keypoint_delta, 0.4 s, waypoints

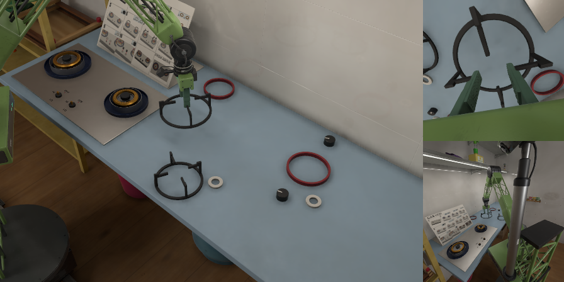R -92 1085 1325, 1 100 0, -25 1 97, 53. Base. Camera 2077, 0 70 72, 100 0 0

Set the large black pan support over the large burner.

R411499548515500501483499498 B500500500
